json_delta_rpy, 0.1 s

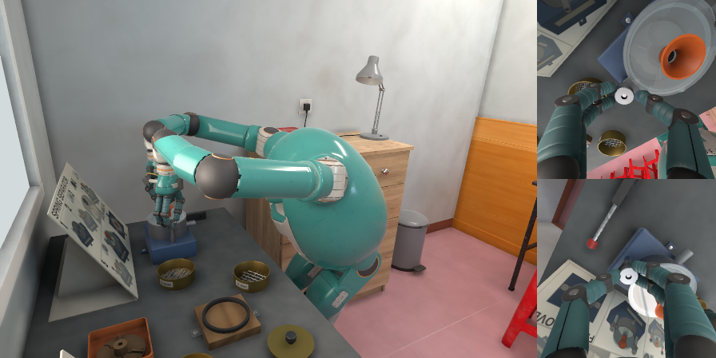R 511 -98 908, -1 0 -100, -77 64 1, 16, tips 0 -16 145, 12 15 146, -12 18 147. L 485 53 908, 0 0 -100, -58 -82 0, 30, tips 0 24 145, 12 -23 146, -12 -23 146. Base. Camera 500 985 1348, -30 -90 -33, -95 31 2

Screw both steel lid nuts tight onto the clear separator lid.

{"right": {"rotation": {"roll": 0.1, "pitch": 0.1, "yaw": -11.7}, "grip": 0.00, "thumb": {"thumb_x": 0.0, "thumb_y": 1.9, "thumb_z": -2.5}, "index": {"index_x": 0.0, "index_y": -2.0, "index_z": -1.5}, "middle": {"middle_x": 0.0, "middle_y": -1.5, "middle_z": -1.5}}, "left": {"rotation": {"roll": 0.0, "pitch": 0.0, "yaw": 12.0}}}
